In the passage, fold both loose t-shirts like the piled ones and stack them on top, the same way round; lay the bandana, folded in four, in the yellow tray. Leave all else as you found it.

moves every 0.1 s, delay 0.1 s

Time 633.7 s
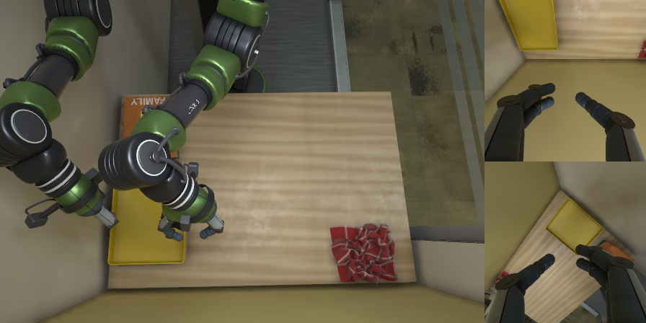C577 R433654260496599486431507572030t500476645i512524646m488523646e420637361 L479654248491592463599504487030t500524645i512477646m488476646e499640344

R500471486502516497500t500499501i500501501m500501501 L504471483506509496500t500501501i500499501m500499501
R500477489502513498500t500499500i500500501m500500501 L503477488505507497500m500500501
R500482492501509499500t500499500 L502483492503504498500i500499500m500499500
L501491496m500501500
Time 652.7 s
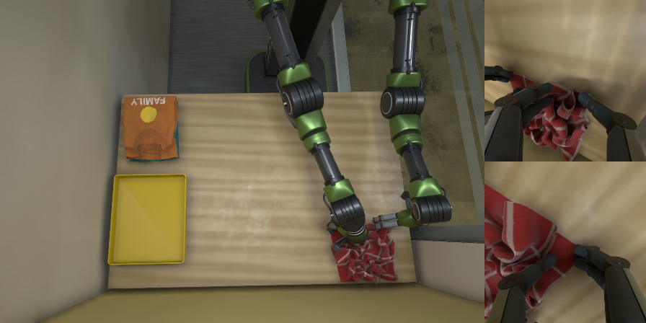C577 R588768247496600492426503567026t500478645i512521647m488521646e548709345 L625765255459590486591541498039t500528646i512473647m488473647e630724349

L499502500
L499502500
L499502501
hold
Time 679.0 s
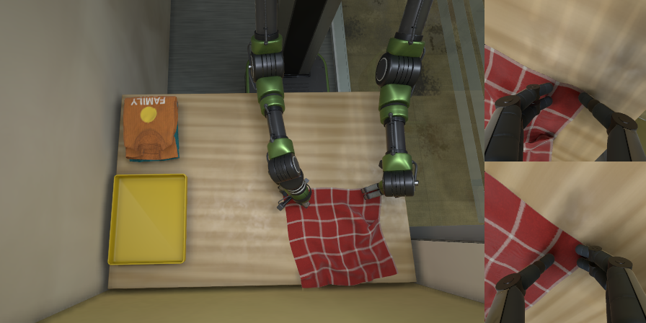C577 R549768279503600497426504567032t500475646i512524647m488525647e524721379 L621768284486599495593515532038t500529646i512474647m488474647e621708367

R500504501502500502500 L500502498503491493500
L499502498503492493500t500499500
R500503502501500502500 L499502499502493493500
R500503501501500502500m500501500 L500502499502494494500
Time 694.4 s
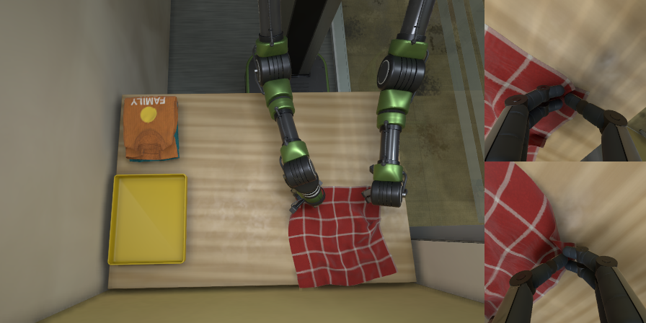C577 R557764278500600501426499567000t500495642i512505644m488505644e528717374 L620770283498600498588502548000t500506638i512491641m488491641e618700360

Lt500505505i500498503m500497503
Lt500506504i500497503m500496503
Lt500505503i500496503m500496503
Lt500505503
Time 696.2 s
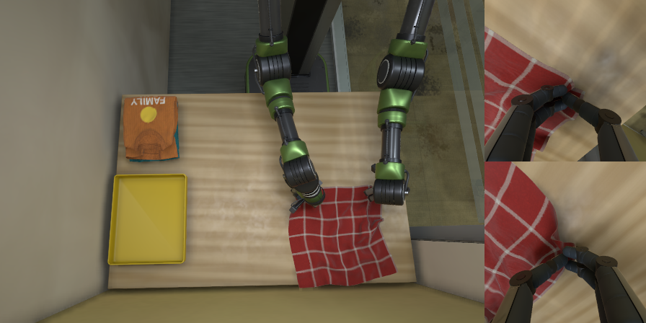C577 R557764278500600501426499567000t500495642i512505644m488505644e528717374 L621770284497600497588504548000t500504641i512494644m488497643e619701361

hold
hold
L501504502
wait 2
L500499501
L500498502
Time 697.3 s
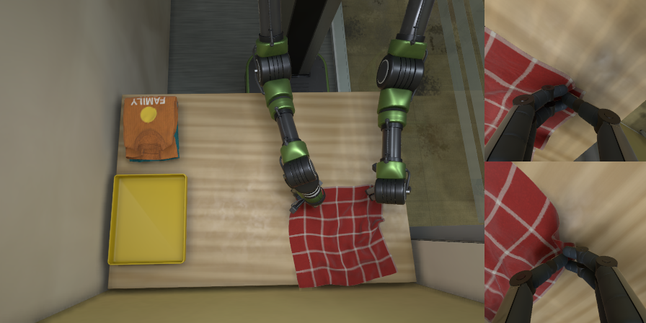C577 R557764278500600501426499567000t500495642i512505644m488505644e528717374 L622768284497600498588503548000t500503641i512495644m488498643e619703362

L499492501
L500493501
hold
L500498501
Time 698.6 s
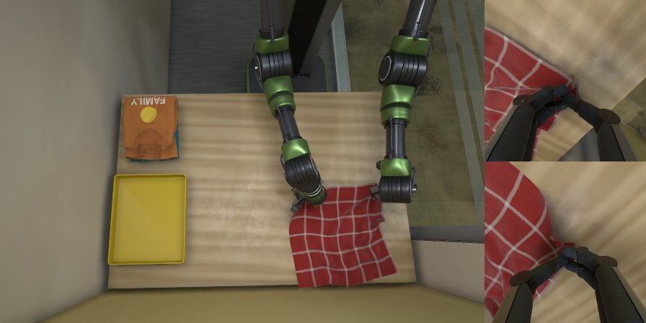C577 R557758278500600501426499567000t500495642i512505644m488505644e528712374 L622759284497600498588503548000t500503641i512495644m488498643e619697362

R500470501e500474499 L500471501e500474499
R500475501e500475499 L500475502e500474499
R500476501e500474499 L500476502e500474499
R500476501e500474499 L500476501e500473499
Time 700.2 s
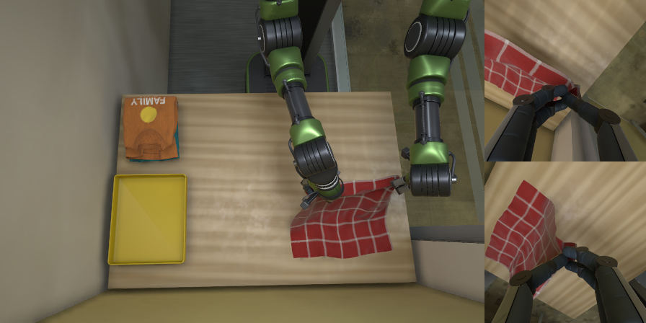C577 R557720278500600501426499567000t500495642i512505644m488505644e528675374 L622721284497600498588503548000t500503641i512495644m488498643e619661363

R500484501e500477500 L500484501e500475498
R500491501e500485500 L500490501e500483498
R500496501
hold
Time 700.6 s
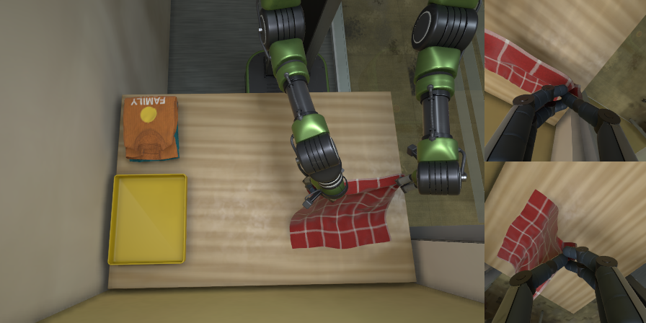C577 R557714278500600501426499567000t500495642i512505644m488505644e528667374 L622715284497600498588503548000t500503641i512495644m488498643e619653362

hold
hold
hold
hold
L500501501498500500500
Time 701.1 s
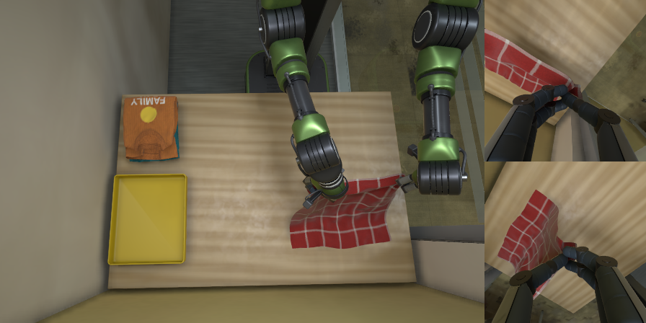C577 R557713278500600501426499567000t500495642i512505644m488505644e528667374 L622714284497600498588503548000t500503641i512495644m488498643e619653363

R500500501499500500500 L500501502496500500500
L500501502492500500500
R500501502 L499500503489500499500
R500501502499499500500 L499501506486500499500
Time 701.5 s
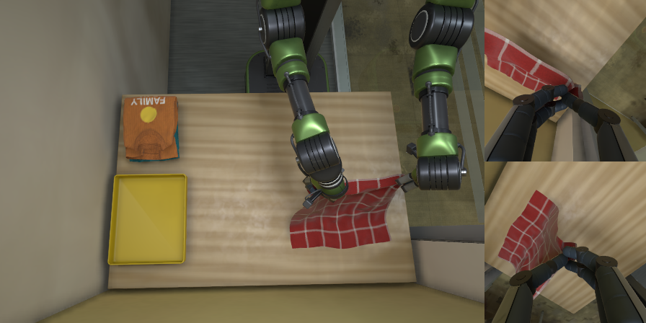C577 R557714278500600500426500567000t500495642i512505644m488505644e528667375 L622715284498600491588506548000t500503641i512495644m488498643e619656365

R499501502499498500500 L498501508485499499500
R498500502498495500500 L497501513484499499500
R498500502498493499500 L496500517483498499500
R497501502498492499500 L495501522483498499500
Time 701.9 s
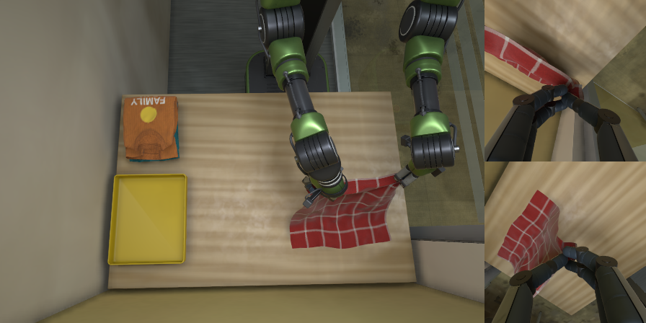C577 R557714279500600498422501563000t500495642i512505644m488505644e528668376 L621715287500596470587515547000t500503641i512494645m488498643e619669380

R496502502499492500500 L494501524484496500500
R496503503499491500500 L493502526485494502500
R496503503499491500500 L491503528485492504500
R495504504498491500500 L489503528486491505500
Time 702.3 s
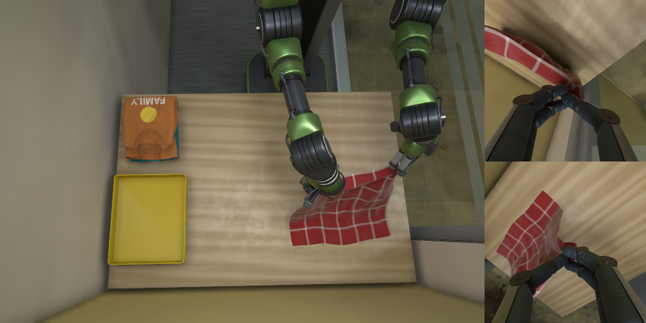C577 R555715279501600497416502554000t500495642i512505644m488505644e527668376 L618715296501588452584526549000t500503641i512494645m488498643e620679397

R495504505498491501500 L488503529487491506500
R496503506498491501500 L488503529488491507500
R496503506499491500500 L488503529489490508500
R496503507499491500500 L487502529490489509500
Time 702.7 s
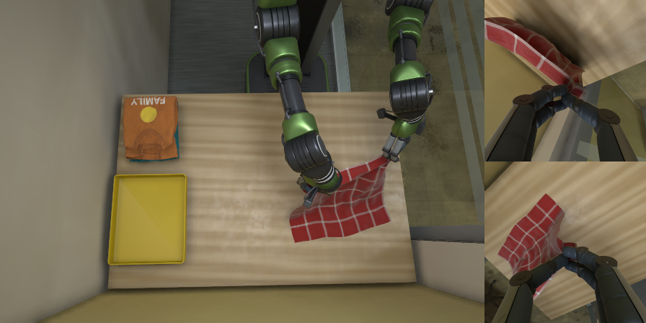C577 R554716280500600495411503546000t500495641i512505644m488505644e526669376 L614716304501580440576538552000t500503641i512494645m488498643e621683408

R496503507498492500500 L487502529491489509500
R496502507498492501500 L486502529492489510500
R496501507498492501500 L486502529493489510500
R496501508499491501500 L485501529495489511500
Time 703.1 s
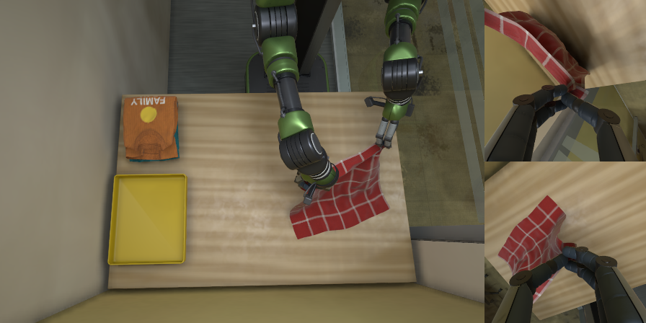C577 R552716282501600493407503536000t500495641i512505644m488505644e525670378 L609716314501573432563552557000t500503641i512494645m488498643e623686421

R496502509499491501500 L484501529496489511500
R496501509498491500500t500514493 L484501528497489512500
R497501509498491500500 L484501528497488512500
R497500509498491501500 L483500528498488513500
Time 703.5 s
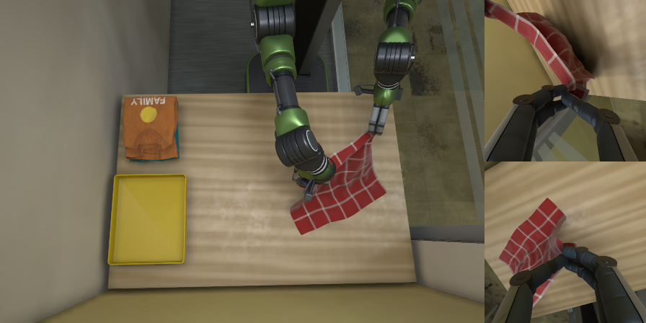C577 R551717285501600491403503525000t500496641i512504644m488505644e524671380 L603716324501569428547563562000t500503641i512494645m488498643e626687430

R498500509498491501500 L483500528499488513500
R498500509498492501500 L483499527499489513500
R499500509498492501500 L483499526500489513500
R499499509498492501500 L482498526500489513500
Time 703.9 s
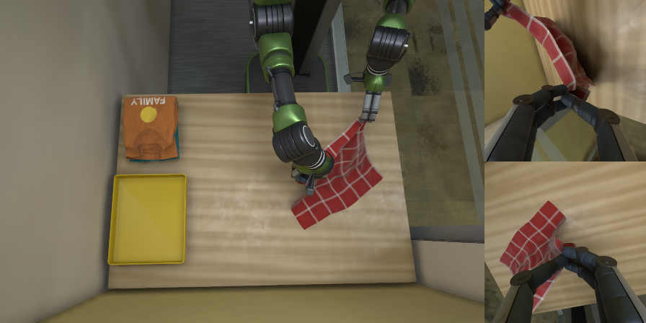C577 R550717288501599488401502515000t500496642i512504644m488505644e523673382 L597716334501568427526570566000t500503641i512494645m488498643e629687437

R499498509498492501500 L481498525500489513500
R499498509497492501500 L481498525500489512500
R499497509497492501500 L480497525500489512500
R498496510497492501500 L479496525500489512500
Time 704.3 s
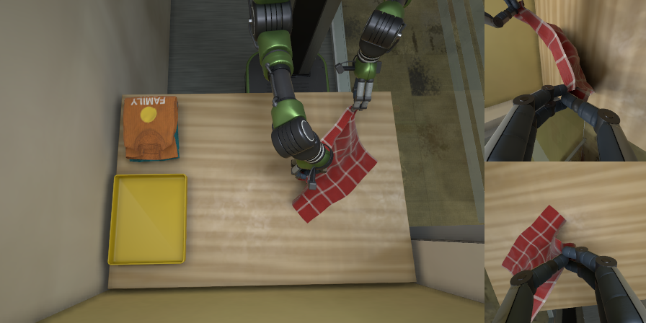C577 R550716291501599485400502505000t500496642i512504644m488505644e523674384 L590715342501568427506573568000t500503641i512494645m488498643e632687442

R497494511497492501500 L478494524500490512500
R496492511496491502500m500487494 L477491523501490511500
R495490511496491502500 L476489523502490510500
R495488511495490502500 L474488522502491510500
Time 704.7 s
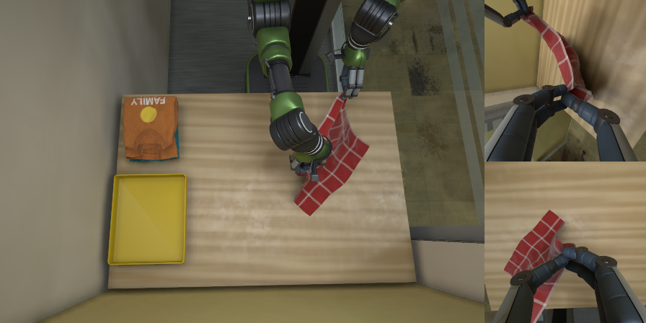C577 R548713295501598480400499493000t500496641i512504644m488505644e522676388 L581711352501569428484572568000t500503641i512494645m488498643e635686444

R494488511495491502500 L474487521502491510500
R494487511494491502500 L475486520502491510500i500514494
R495486510494491502500 L475485519502491509500
R495484510493491503500 L475483518502492509500i500514493m500510495
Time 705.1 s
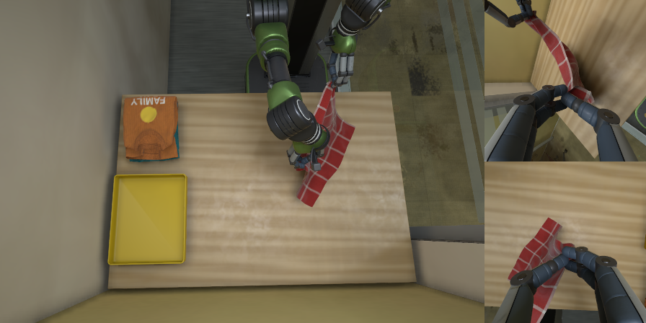C577 R546709298501597474402497483000t500496641i512504644m488505644e521678391 L573707358501570429470568567000t500503641i512495645m488498643e635686442

R496482509492492503500 L475482516503492508500
R495481510491492503500 L476480515503493508500
R495481510491493503500 L476480515503493508500
R495479510491493503500 L476479514502493508500
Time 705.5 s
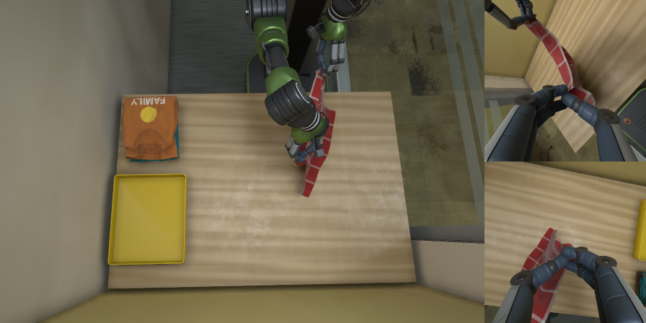C577 R545702301501594465404491473000t500496641i512504644m488505644e521680395 L564700363501573432457562565000t500503641i512495645m488498643e633687438

R496479510491493503500 L477479514502493507500
R496478510492494504500 L477478514501494508500
R495478510492495506500 L478478513501495509500
R496479510493496507500 L481479512501496510500
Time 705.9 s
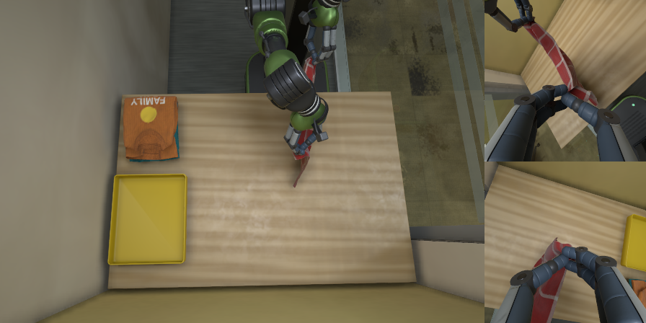C577 R543694304500589455407484467000t500496642i512504644m488505644e520681399 L555692368500574433445556562000t500503641i512495645m488498643e627687434

R497482509494496507500 L484481511501497510500
R498485507496497505500 L488485509500498509500
R498489505497498504500i500489495 L491490506500499507500
L495494503
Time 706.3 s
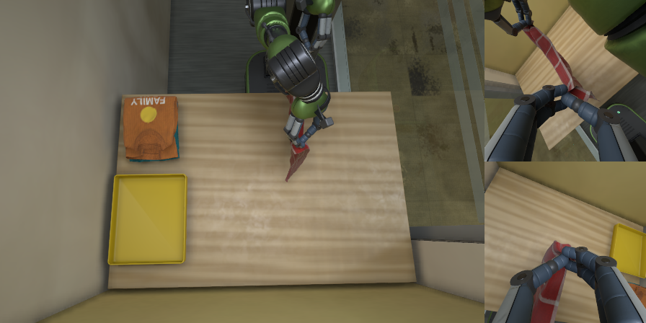C577 R541687306496585448410474464000t500496642i512504644m488505644e521682401 L549685372493574433436548560000t500503641i512495645m488498643e624687433

Rt500514492
hold
L500501501
hold
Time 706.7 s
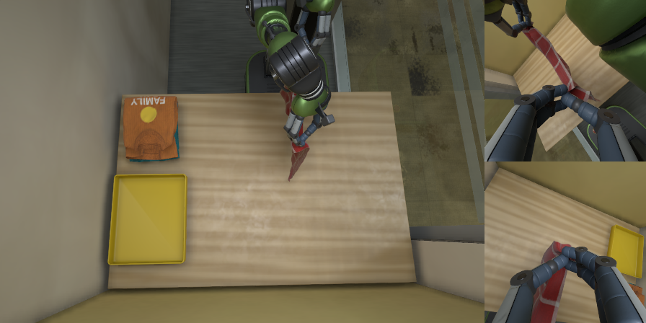C577 R541686307495585448411473464000t500496642i512504644m488505644e521682401 L549684372492574434436547560000t500503641i512495645m488498643e624687432

hold
hold
hold
L501502501
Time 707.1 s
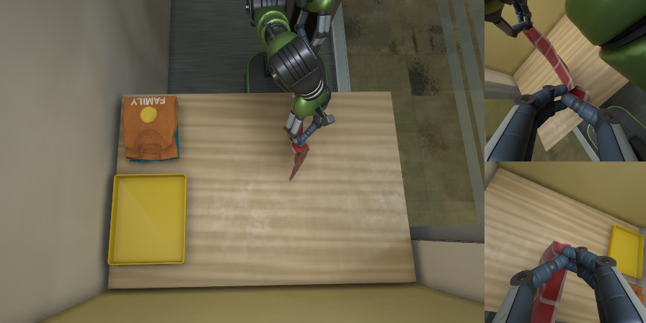C577 R541686307495585448411473464000t500496642i512504644m488505644e521682401 L549684372492574433436547560000t500503641i512495645m488498643e624687432

hold
hold
hold
hold
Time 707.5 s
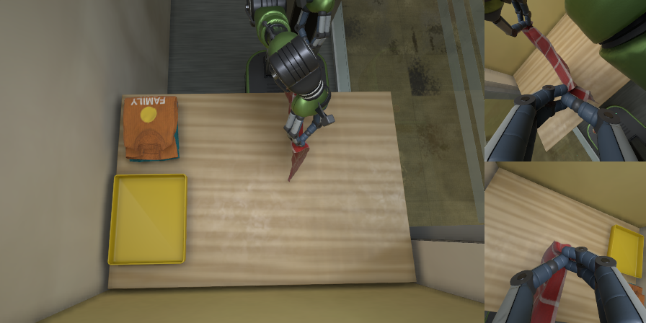C577 R541686307495585448411473464000t500496642i512504644m488505644e521682401 L549685372492574433436547561000t500503641i512495645m488498643e624687433

hold
hold
hold
hold
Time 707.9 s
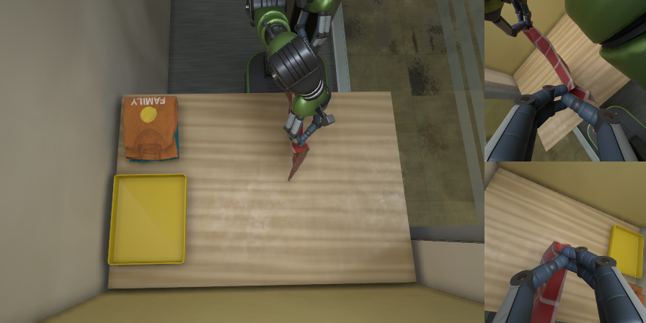C577 R541686307495585448411473464000t500496642i512504644m488505644e521682401 L549685372492574433436547561000t500503641i512495645m488498643e624687433

hold
hold
hold
R500500503 L500501499
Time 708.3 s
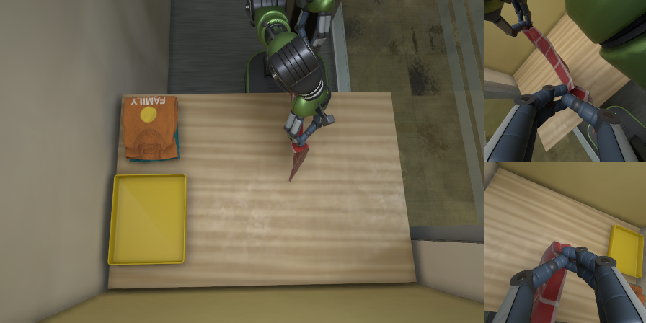C577 R541686307495585448411473464000t500496642i512504644m488505644e521682401 L549685372492574433436547561000t500503641i512495645m488498643e624687433

R500500504 L500501498
hold
hold
hold
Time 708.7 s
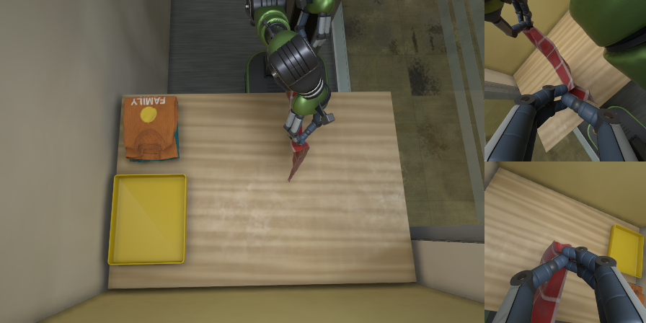C577 R541686307495585448411473464000t500496642i512504644m488505644e521682402 L549685371492574434436547561000t500503641i512495645m488498643e624687433

hold
hold
hold
hold
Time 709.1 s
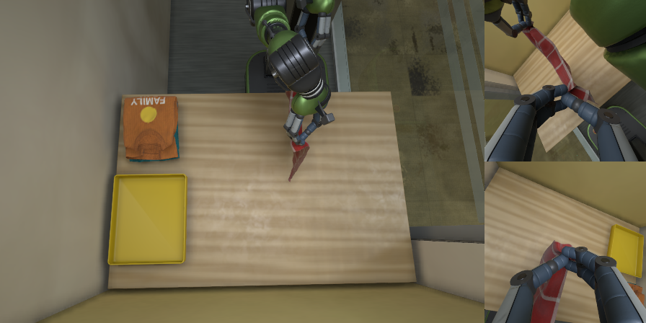C577 R541686307495585448411473464000t500496642i512504644m488505644e521682402 L549685371492574433436547561000t500503641i512495645m488498643e624687432

B499493502
B497482506
B494470510
B492459513
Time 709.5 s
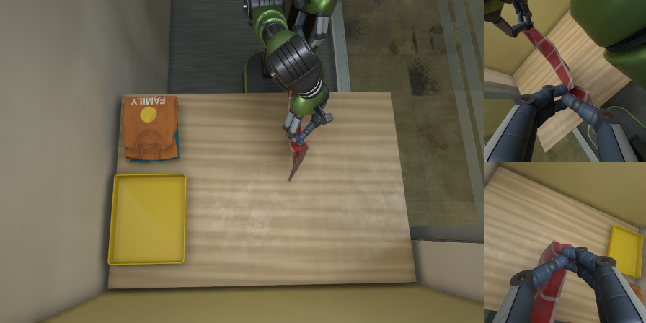C577 R538686308495585448411472463000t500496642i512504644m488505644e515682402 L545685371493574433435547560000t500503641i512495645m488498643e618687434

B490450516
B490445518
R499501501 B490442519
B490442519
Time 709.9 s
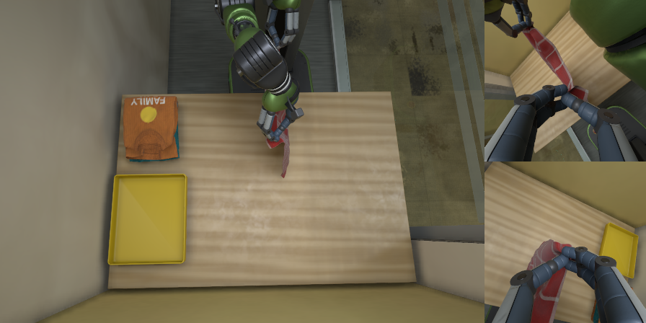C577 R523686310498585447413473459000t500496642i512504644m488505644e500682402 L526685374496574433432547556000t500503641i512495645m488498643e601687439

B490446519
B491452516
L501500501 B492460513
B494470510
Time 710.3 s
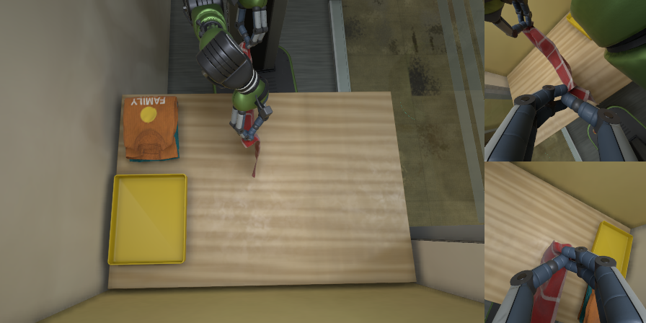C577 R507686310501585447415473454000t500496642i512503644m488505644e479682402 L507685375500574433430547553000t500503641i512495645m488498643e578687444

B497482506
hold
hold
hold
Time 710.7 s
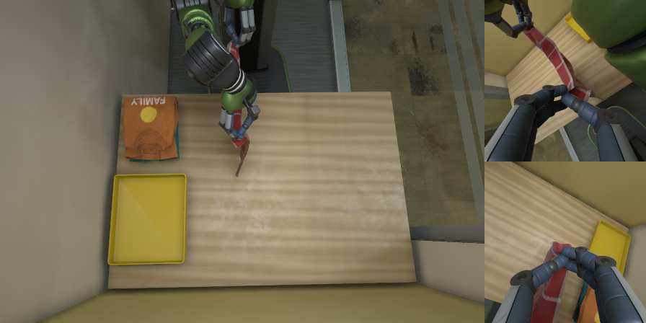C577 R503686310502585447416473453000t500496642i512503644m488505644e471682401 L502685374501574433429547552000t500503641i512495645m488498643e569687445

hold
hold
hold
hold
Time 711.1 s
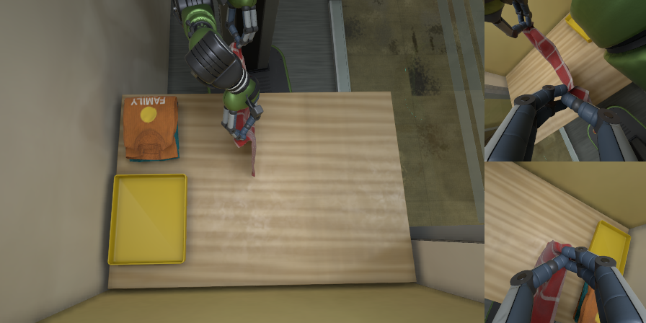C577 R503686310502585447416473453000t500496642i512503644m488505644e471682401 L503685375501574433429547552000t500503641i512495645m488498643e569687445

hold
hold
hold
hold
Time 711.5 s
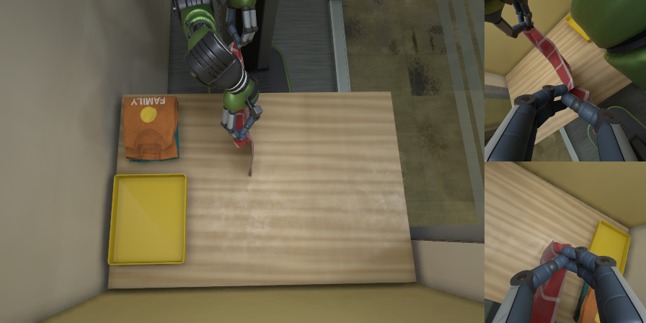C577 R503686310502585447416473453000t500496642i512503644m488505644e471682401 L503685375501574433429547552000t500503641i512495645m488498643e569687445

hold
hold
hold
hold
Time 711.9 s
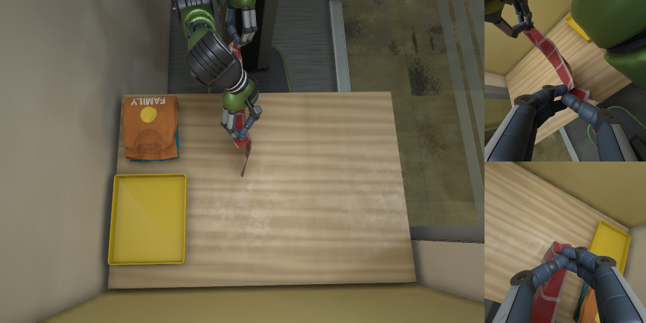C577 R503686310502585447416473453000t500496642i512503644m488505644e471682401 L502685375501574433429547552000t500503641i512495645m488498643e569687445

hold
hold
hold
hold
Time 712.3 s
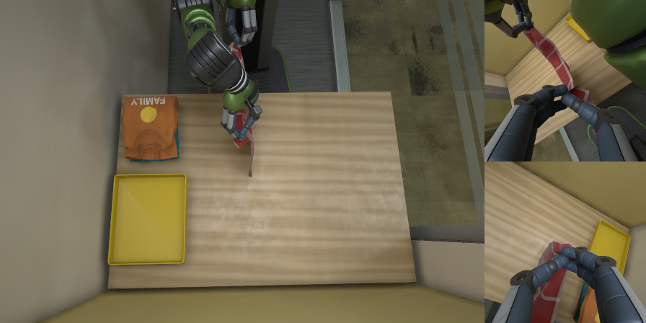C577 R503686310502585447416473453000t500496642i512503644m488505644e471682401 L502685375501574433429547552000t500503641i512495645m488498643e569687445

hold
hold
hold
hold
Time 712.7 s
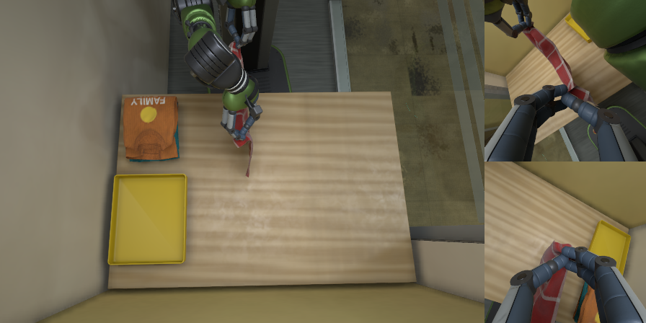C577 R503686310502585447416473453000t500496642i512503644m488505644e471682401 L502685375501574433429547552000t500503641i512495645m488498643e569687445

hold
hold
hold
hold
